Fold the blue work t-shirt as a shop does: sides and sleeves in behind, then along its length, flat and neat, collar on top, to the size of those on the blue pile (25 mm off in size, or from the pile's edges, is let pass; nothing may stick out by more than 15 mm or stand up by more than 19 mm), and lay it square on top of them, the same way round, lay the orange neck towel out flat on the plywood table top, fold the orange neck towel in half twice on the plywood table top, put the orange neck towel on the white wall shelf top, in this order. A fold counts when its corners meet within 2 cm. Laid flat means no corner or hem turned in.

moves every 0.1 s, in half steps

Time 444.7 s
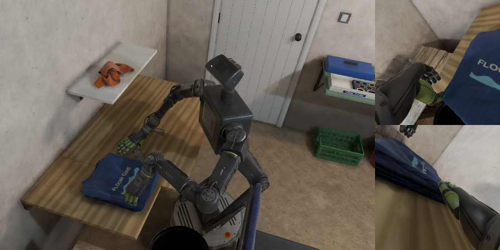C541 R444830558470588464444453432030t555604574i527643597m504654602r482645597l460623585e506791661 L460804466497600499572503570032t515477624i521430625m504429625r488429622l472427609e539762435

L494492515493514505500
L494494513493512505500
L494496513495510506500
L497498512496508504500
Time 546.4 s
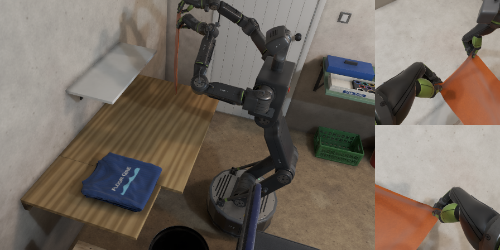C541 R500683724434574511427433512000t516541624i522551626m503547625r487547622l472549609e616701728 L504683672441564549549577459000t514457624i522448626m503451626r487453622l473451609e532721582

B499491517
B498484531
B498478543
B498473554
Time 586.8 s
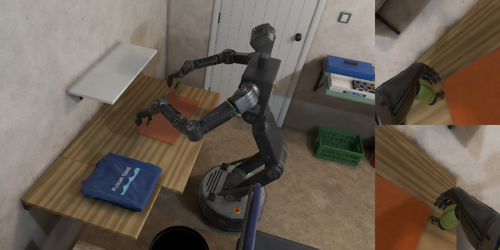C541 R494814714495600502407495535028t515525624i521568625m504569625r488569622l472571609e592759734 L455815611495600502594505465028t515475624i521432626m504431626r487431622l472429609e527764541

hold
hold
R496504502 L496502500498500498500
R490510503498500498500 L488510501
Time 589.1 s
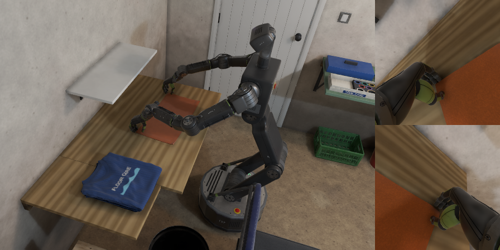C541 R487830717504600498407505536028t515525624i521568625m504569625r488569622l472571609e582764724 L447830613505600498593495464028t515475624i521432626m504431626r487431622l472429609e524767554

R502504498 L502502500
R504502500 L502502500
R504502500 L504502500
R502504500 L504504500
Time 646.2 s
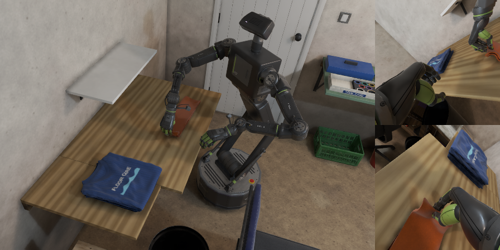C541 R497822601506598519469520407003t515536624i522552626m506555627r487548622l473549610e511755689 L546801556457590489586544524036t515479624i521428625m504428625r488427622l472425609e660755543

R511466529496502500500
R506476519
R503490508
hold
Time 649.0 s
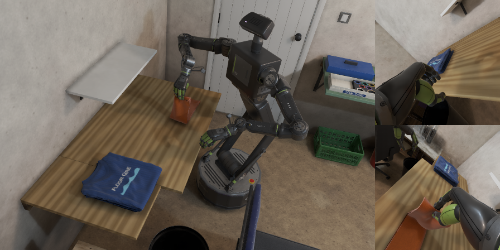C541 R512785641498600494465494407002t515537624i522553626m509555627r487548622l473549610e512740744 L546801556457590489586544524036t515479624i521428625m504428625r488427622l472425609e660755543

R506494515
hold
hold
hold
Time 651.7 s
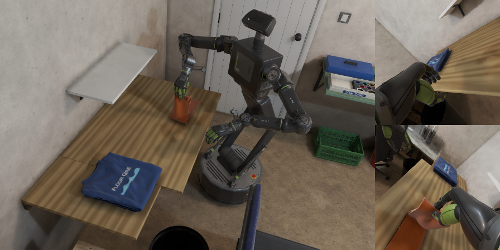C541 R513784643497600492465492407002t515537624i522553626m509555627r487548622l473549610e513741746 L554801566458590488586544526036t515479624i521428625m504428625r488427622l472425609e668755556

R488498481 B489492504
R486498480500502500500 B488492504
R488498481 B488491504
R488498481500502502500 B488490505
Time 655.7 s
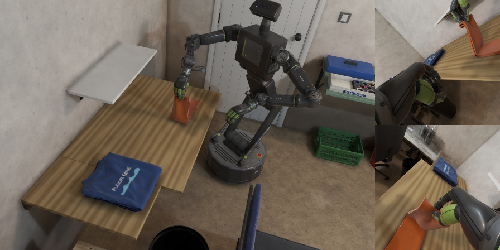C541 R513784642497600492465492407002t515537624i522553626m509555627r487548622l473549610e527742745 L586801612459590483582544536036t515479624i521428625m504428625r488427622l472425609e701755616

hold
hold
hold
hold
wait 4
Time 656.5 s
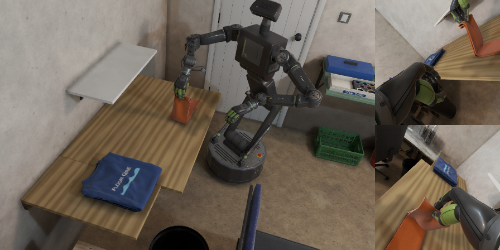C541 R513784641497600492465491407002t515537624i522553626m509555627r487548622l473549610e527742745 L586801612459590483582544536036t515479624i521428625m504428625r488427622l472425609e701755616

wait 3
R503494508
R505490513498500502500
R504486517496500502500
R506486521496500502500
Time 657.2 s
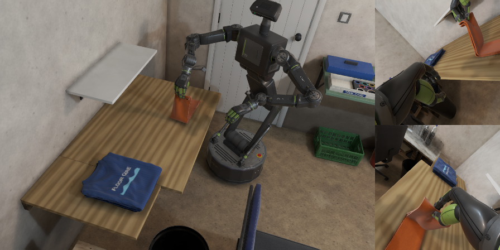C541 R513783643496599491465490407002t515537624i522553626m509555627r487548622l473549610e526742748 L586801612459590483582544536036t515479624i521428625m504428625r488427622l472425609e701755616

R507488525496500502500
R509488527494500501500
R511490531494498501500
R512492536494498501500
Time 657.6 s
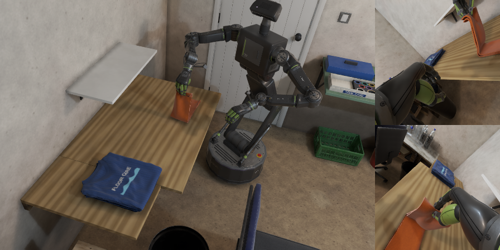C541 R515781648495599487466486407002t515538624i522553627m509555627r487548622l473549610e524742755 L586801612459590483582544536036t515479624i521428625m504428625r488427622l472425609e701755616

R512498538492500503500
R514504540492500503500
R516510542492500503500
R516514542492500503500
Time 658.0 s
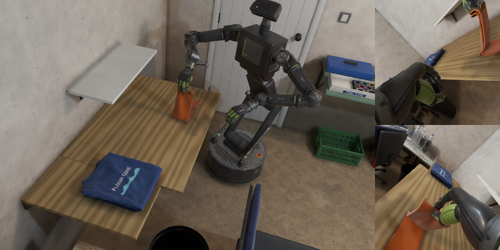C541 R518782656493598481466479408002t515538624i522553627m509555627r487548622l473549610e523745765 L586801612459590483582544536036t515479624i521428625m504428625r488427622l472425609e701755616

R514518542492500501500
R514520540492500501500
R514520538492500503500
R512520538492500503500
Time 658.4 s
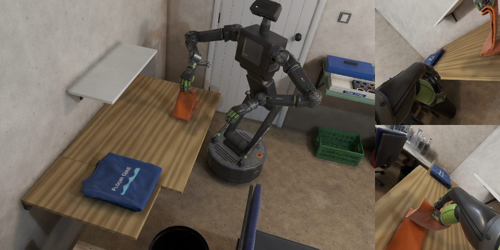C541 R521786664491596475466473410002t515538624i522554627m509556627r487548622l473549610e524749775 L586801612459590483582544536036t515479624i521428625m504428625r488427622l472425609e701755616

R512524536492498503500
R512526534492498503500
R512528534492500503500
R510528533492500503500e512514538
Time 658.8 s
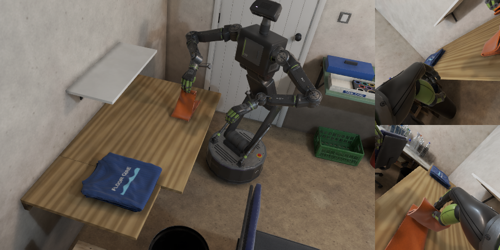C541 R523792671489594469468467411002t515538624i522554627m509556628r487548622l473549610e527753785 L586801612459590483582544536036t515479624i521428625m504428625r488427622l472425609e701755616

R510530533494500503500
R511530531494500503500
R511532527492500503500
R511532527492500503500
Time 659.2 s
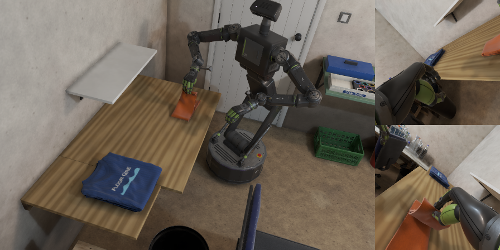C541 R525799677486592464468461414001t515538624i522554627m509556628r487548622l473549610e530757792 L586801612459590483582544536036t515479624i521428625m504428625r488427622l472425609e701755616

R511534527492500503500
R509532525492500503500
R509534525492500501500
R507534525494500503500
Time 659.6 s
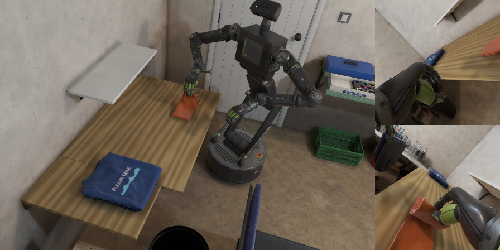C541 R527806682485590458469455416001t515539624i522554627m509556628r487548622l473549610e535763799 L586801612459590483582544536036t515479624i521428625m504428625r488427622l472425609e701755616

R508532523494500503500
R508528521492500503500
R508526519492500503500
R506522517
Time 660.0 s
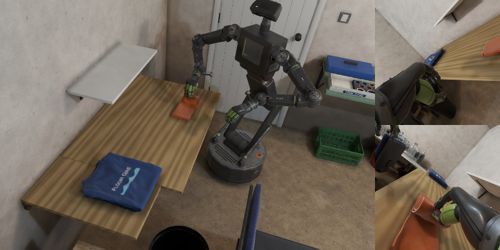C541 R529813686483587453470450419001t515539624i522554627m509556628r487548622l473549610e540768804 L586801612459590483582544536036t515479624i521428625m504428625r488427622l472425609e701755616

R506518515496500502500
R505516513494500501500
R505514511496500502500
R503510508498500502500
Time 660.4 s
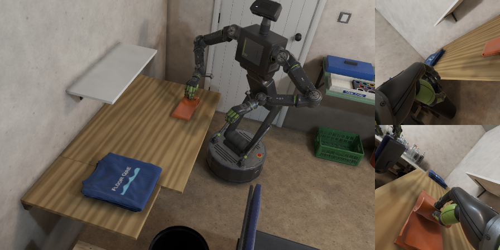C541 R529817689482585451470448420001t515539624i522554627m509556628r487548622l473549610e544771807 L586801612459590483582544536036t515479624i521428625m504428625r488427622l472425609e701755616

hold
hold
hold
R502498502
hold
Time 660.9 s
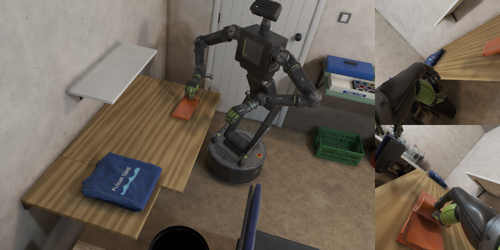C541 R530818689482585451471447420001t515539624i522554627m509556628r487548622l473549610e545772807 L586801612459590483582544536036t515479624i521428625m504428625r488427622l472425609e701755616

R502500504498500500500
R503502506496500502500
R505506509494500501500
R505508511494500503500
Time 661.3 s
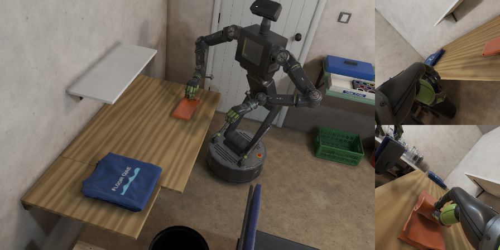C541 R530819690481583448471445422001t515539623i522554627m509556628r487548622l473549610e547773809 L586801612459590483582544536036t515479624i521428625m504428625r488427622l472425609e701755616

R506512515492498503500
R508512517492498503500
R508512515492500503500
R508512515492500503500
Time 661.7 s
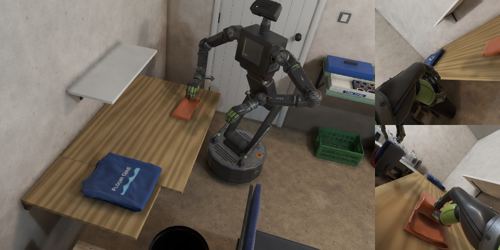C541 R531822693479580443473440425001t515539623i522554627m509556628r487548622l473549610e554778812 L586801612459590483582544536036t515479624i521428625m504428625r488427622l472425609e701755616

R508514515492500503500
R506514517492500503500
R506512515492500503500
R505508513
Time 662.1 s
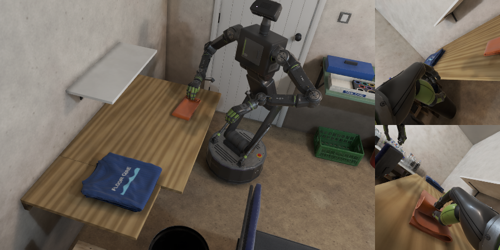C541 R532824696478576439474435429001t515539623i522554627m509556628r487548622l473549610e566785815 L586801612459590483582544536036t515479624i521428625m504428625r488427622l472425609e700755616

R503504508496500502500i496470485
hold
R502500500
hold
hold
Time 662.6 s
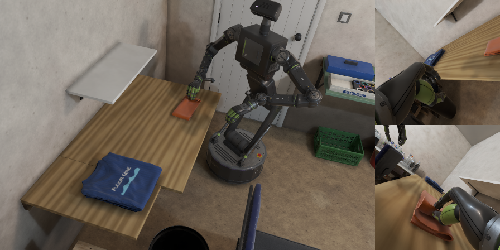C541 R533825697477575438474434429001t515539623i522555627m509556628r487548622l473549610e569787815 L586801612459590483582544536036t515479624i521428625m504428625r488427622l472425609e700755616

hold
R500496500t506541476i496470485
R500494498t504528486i497482492m496489493r499506501l498506501
R500494498t501501498i499504499m497505497r500514501l497515501
R498494498t501481502i501518499m498514499r499522500l499528500
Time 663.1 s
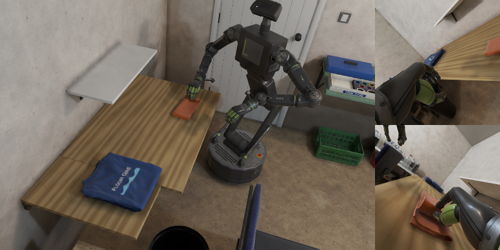C541 R532824696478575438474434429004t512539623i516557627m505558627r487554622l471555610e569787815 L586801612459590483582544536036t515479624i521428625m504428625r488427622l472425609e700755616

R498494498t503477501i503520498m498518498r500519499l501522499
R500494500t501477501i503518498m498516499r501511499
R504494504t500491500i501507499m499508499r501508499l502505499
R503494506t500499500i501500500m500501500
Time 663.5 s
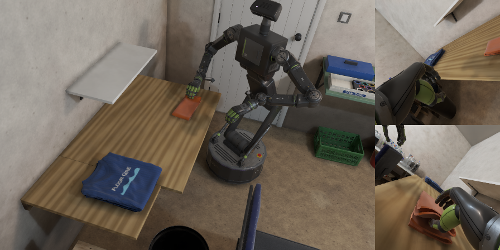C541 R532824696477575438474434429047t515515624i521578625m504577625r488573621l472577609e568786815 L586801612459590483582544536036t515479624i521428625m504428625r488427622l472425609e700755616

R505494511t500503500r500503500
R506494515
R508494519
R508494521
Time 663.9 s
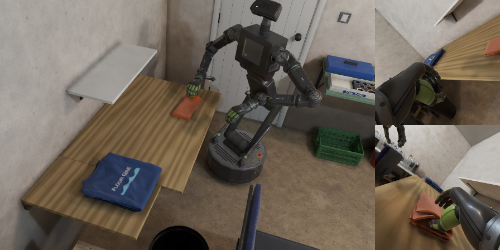C541 R533823699477575438474434430042t515518624i521575625m504575625r488576621l473578609e569785817 L586801612459590483582544536036t515479624i521428625m504428625r488427622l472425609e700755616

R510494523
R509492525
R509490527
R509488527
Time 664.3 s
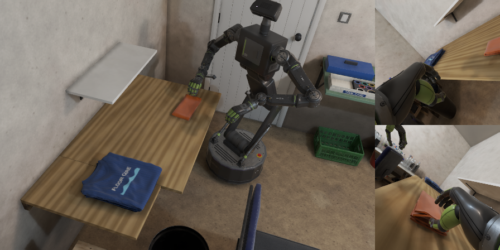C541 R535821704477575438474434430042t515518624i521575625m504575625r488576621l473578609e573783822 L586801612459590483582544536036t515479624i521428625m504428625r488427622l472425609e700755616

R510486523
R508484519
R505488513
hold
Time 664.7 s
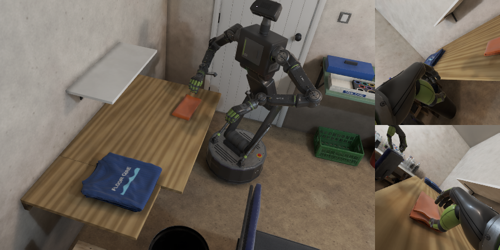C541 R537819708477575438474434430042t515518624i521575625m504575625r488576621l473578609e575781825 L586801612459590483582544536036t515479624i521428625m504428625r488427622l472425609e700755616

hold
hold
R501496494502500500500
R501494488504500498500
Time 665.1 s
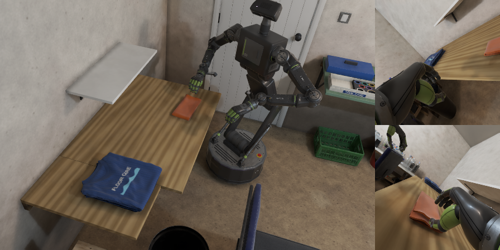C541 R537818707477576439474435429042t515518624i521575625m504575625r488576621l473578609e574780825 L586801612459590483582544536036t515479624i521428625m504428625r488427622l472425609e700755616

R502492482504500498500e449480490
R500492478504500498500
R499494474506500497500
R499494470508500497500
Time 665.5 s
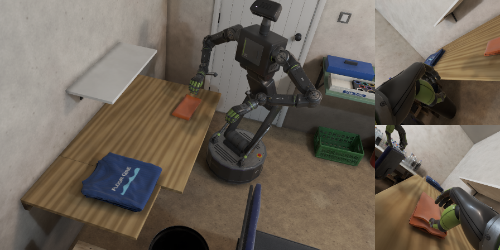C541 R537817702479579442473438426042t515518624i521575625m504575625r488576621l473578609e562776822 L586801612459590483582544536036t515479624i521428625m504428625r488427622l472425609e700755616

R499496470510500497500
R501496470508500497500
R501498468508500497500
R502500466508500497500
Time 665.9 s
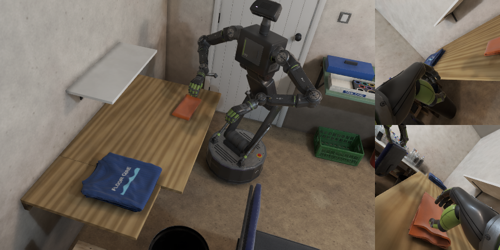C541 R537817695481583448471444422042t515518624i521575625m504575625r488576621l473578609e552774815 L586801612459590483582544536036t515479624i521428625m504428625r488427622l472425609e700755616

R502502466506500499500
R501504468506500499500
R499506470506500497500
R499508472506500497500
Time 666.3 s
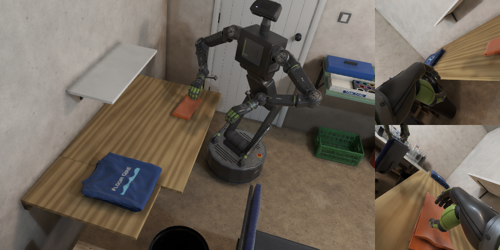C541 R537819687483586452471449419042t515518624i521575625m504575625r488576621l473578609e547775807 L586801612459590483582544536036t515479624i521428625m504428625r488427622l472425609e700755616

R500510478
R502510484502500500500
R501510492
R500510496
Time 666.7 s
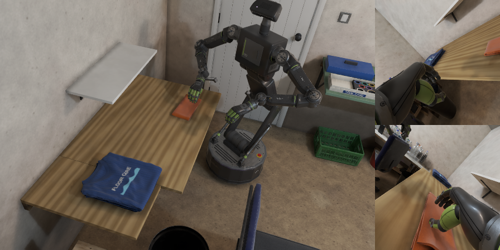C541 R537822684483587453470450418042t515518624i521575625m504575625r488576621l473578609e546777802 L586801612459590483582544536036t515479624i521428625m504428625r488427622l472425609e701755616

hold
hold
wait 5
R500500502
R500502502
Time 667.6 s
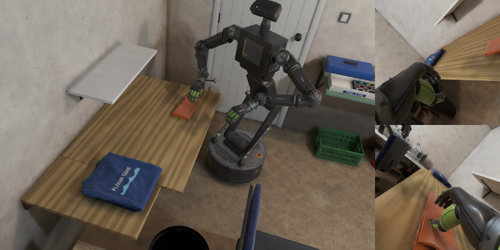C541 R536823684483587453470450418042t515518624i521575625m504575625r488576621l473578609e546778802 L586801612459590483582544536036t515479624i521428625m504428625r488427622l472425609e701755616

R502504500
R502502500
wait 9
R502500504
R503500508
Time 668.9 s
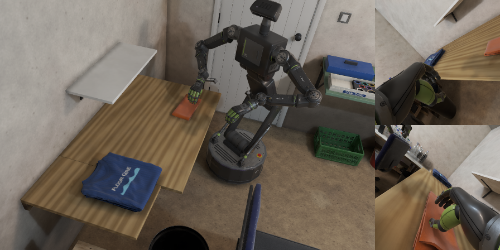C541 R537823684483587453470450418042t515518624i521575625m504575625r488576621l473578609e547779802 L586801612459590483582544536036t515479624i521428625m504428625r488427622l472425609e701755616

R503498508
R503498508
R503500508
R503500508
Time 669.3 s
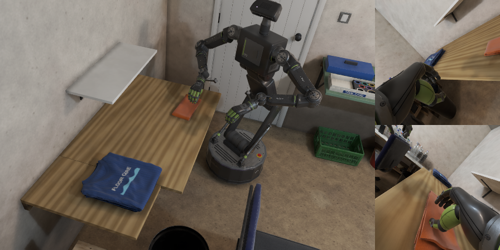C541 R537823685483587453470450418041t515519624i521575625m504575625r488576621l473578609e547778803 L586801612459590483582544536036t515479624i521428625m504428625r488427622l472425609e701755616

R503498508e498492504
R503498508
Rt499499500
Rt500499500
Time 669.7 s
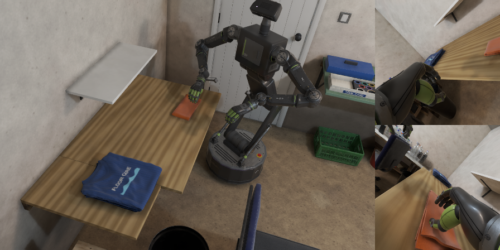C541 R538824687483587453470450418042t515519624i521575625m504575625r488576621l473578609e547777804 L586801612459590483582544536036t515479624i521428625m504428625r488427622l472425609e701755616

Rt500499500
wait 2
R502494504
R501488506498500500500
R501484508496500502500
R501482510496500502500
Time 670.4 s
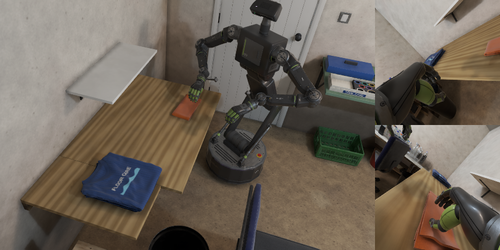C541 R538822687483586452471449419042t515518624i521575625m504575625r488576621l473578609e548777805 L586801612459590483582544536036t515479624i521428625m504428625r488427622l472425609e701755616

R500480514494500501500
R502480516494500503500
R502484520494500503500
R502492522494500501500
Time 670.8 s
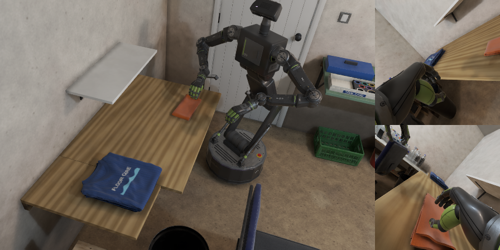C541 R538818691481584449471445421042t515518624i521575625m504575625r488576621l473578609e550775810 L586801612459590483582544536036t515479624i521428625m504428625r488427622l472425609e701755616

R505496525492500501500
R505498527492500503500
R507500529494500503500
R507500531494500503500
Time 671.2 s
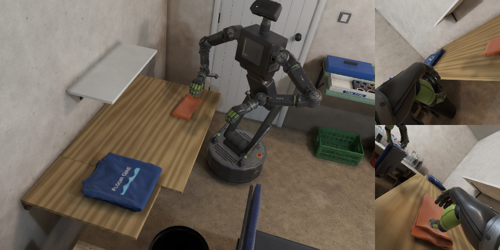C541 R539818696480580444472441424042t515518624i521575625m504575625r488576621l473578609e556776816 L586801612459590483582544536036t515479624i521428625m504428625r488427622l472425609e701755616

R505500527494500503500
R504502521494500501500
R500510514494500501500
R501518510
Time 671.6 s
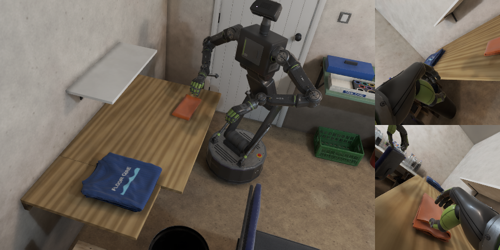C541 R539819700478577441473437427042t515518624i521575625m504575625r488576621l473578609e564779820 L586801612459590483582544536036t515479624i521428625m504428625r488427622l472425609e700755616

R501520506
R500516502
R498512498
R499506494
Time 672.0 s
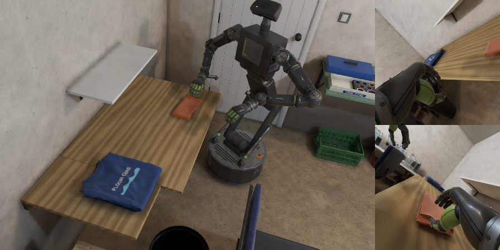C541 R539823701478577440473436428042t515518624i521575625m504575625r488576621l473578609e568782820 L586801612459590483582544536036t515479624i521428625m504428625r488427622l472425609e700755616

hold
hold
hold
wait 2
R502500498498500502500
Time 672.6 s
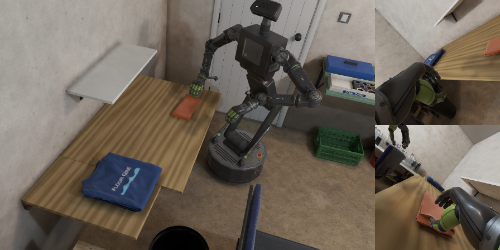C541 R539823700478577440473436428042t515518624i521575625m504575625r488576621l473578609e568783819 L586801612459590483582544536036t515479624i521428625m504428625r488427622l472425609e700755616

R502502496
R501502492
R497500490
R497500490
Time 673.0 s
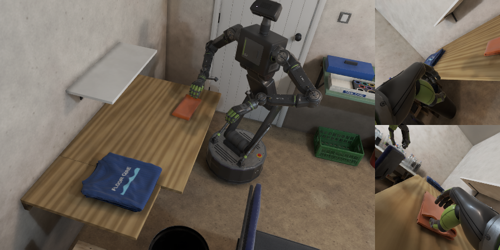C541 R538824698478576440474436428042t515518624i521575625m504575625r488576621l473578609e568784818 L586801612459590483582544536036t515479624i521428625m504428625r488427622l472425609e700755616

R497498490
R497498488
R497498488
R495496489
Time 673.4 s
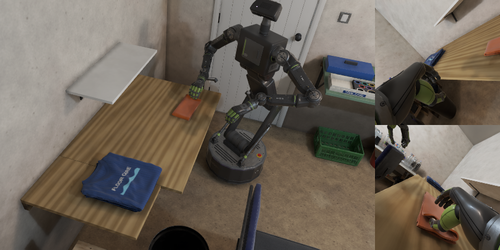C541 R538824695478576440474436428042t515518624i521575625m504575625r488576621l473578609e566785815 L586801612459590483582544536036t515479624i521428625m504428625r488427622l472425609e700755616

R497496490
R497496492
R498498496
R500498498
